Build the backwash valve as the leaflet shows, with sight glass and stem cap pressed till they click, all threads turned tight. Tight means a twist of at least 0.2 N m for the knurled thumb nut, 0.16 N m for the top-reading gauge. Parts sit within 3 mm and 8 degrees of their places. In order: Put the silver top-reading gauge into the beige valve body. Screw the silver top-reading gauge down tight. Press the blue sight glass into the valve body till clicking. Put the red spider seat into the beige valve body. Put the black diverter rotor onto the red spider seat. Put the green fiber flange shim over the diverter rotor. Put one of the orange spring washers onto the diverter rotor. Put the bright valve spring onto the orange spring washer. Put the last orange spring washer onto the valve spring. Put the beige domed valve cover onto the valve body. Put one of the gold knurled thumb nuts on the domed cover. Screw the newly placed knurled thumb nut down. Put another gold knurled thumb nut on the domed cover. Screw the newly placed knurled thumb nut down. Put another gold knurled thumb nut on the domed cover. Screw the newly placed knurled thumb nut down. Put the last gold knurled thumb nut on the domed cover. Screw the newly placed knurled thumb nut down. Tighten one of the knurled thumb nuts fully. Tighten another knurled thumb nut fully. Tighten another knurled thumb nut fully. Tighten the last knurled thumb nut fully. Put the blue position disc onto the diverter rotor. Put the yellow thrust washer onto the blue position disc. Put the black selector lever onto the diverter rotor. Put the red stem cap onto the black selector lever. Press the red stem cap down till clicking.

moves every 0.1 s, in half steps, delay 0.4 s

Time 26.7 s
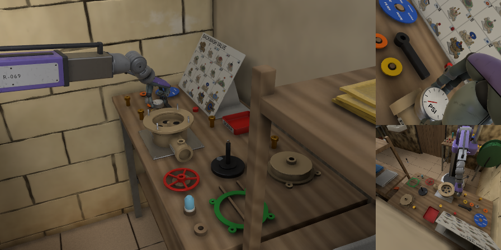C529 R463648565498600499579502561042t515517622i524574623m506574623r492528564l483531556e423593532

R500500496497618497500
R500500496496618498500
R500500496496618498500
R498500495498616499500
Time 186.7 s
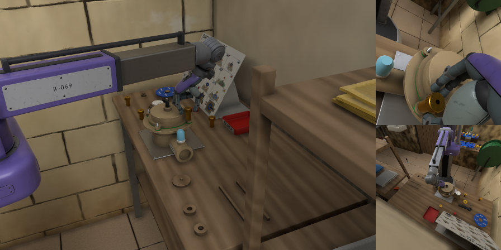C529 R494637525509600502401510489034t514523622i524572623m507572623r492531579l482532570e496583515

Rt501502500m500498500
Rt501505500i500497500m500495500
Rm500495500
Rt500504500i500497500m500495500
Rt500499500i500497500m500495500
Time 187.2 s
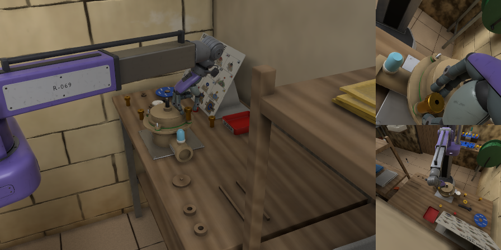C529 R494637525509600502402509482033t515523622i524572623m507572623r492531579l482532570e496583517

Rt500499500i500497500m500495500
Ri500497500m500494500
Ri500497500m500500499
Ri500497500
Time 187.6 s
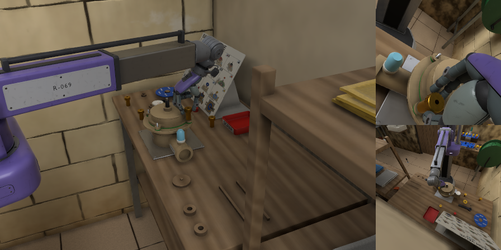C529 R494637525509600502402509482025t515527622i524568623m507565623r492531579l482532570e496583517

Ri500497500
Rt500502500i500501500m500498500
Rt501509498i499498499m499495499r500500498l500500499
Rt501515496i499494499m499492498r500499496l501499496
Rt501516495i499493499m499491497
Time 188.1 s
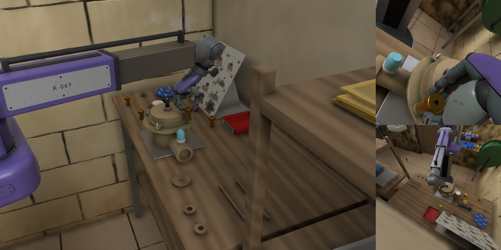C529 R494637525509600502402509482024t515526622i524565623m507565623r492531579l482532570e496583517

R499498497500508500500t501516495i499492498r500499496l502499496
R499498497500548500500t502516495i499491498m500490497r500499496l501499496
R501498498501592498500t502517495r500499496
R501498498501616498500t503518494r500499496l501499496
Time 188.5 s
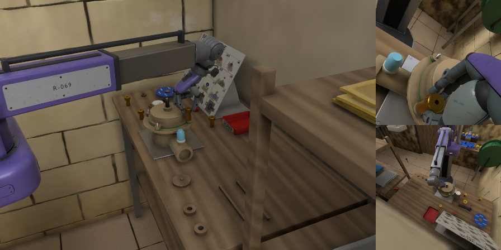C529 R494637525509600502402509482021t515528622i524564623m506563623r492531576l482532568e496583517

R501498498500622500500i498491498m500490496r500499496l501500496
R501498498502622501500r500499496
R502498496502624501500r500499496l500500498
R500498496501624498500r500499496l500500498
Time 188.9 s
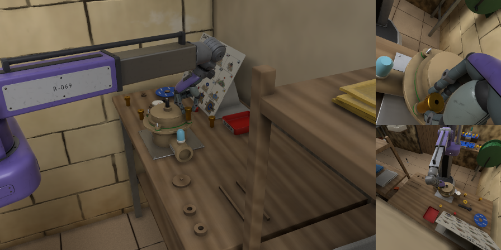C529 R494637525509600498403509523019t514529622i525563623m506562623r492529572l483530563e496583506

R500498496501622498500
R500498496501622498500t504518494r500500496l500501499
R500500496501624498500
R498500495501624498500
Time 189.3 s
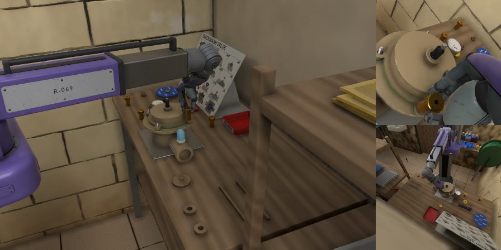C529 R494637525503600492454509589019t514529622i524563623m506562623r492528568l484530559e485583491

R498498495499622497500
R498498495499622497500
R497498497499622497500
R497500497499622497500
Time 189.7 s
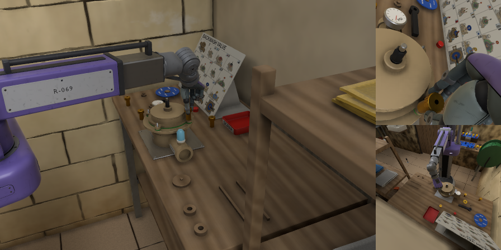C529 R495637525496600491538510592019t514529622i524564623m506562623r492528565l483531557e467582488

R497500497498624499500
R497498497498624499500
R499498497498624499500
R499498497498624499500
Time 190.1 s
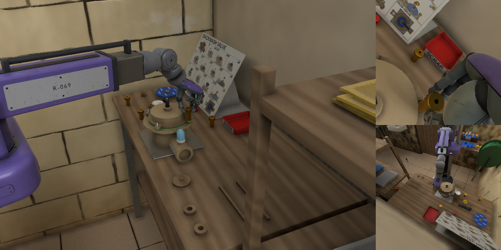C529 R494637524491600497594510532019t514529622i524564623m506562623r492528565l483531557e455582498

R498498499498622499500
R498498499497624501500
R498498499499622502500
R498498499499624502500
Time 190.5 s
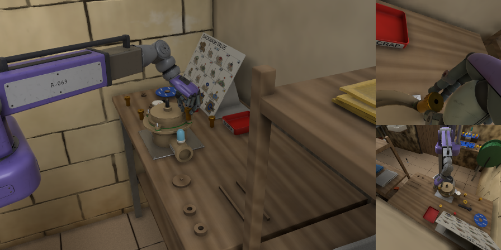C529 R494637524492600505586510450019t515529622i524564623m506562623r492528565l483531557e457583515

R498498499499616502500
R501498498499576502500
R501498498
hold
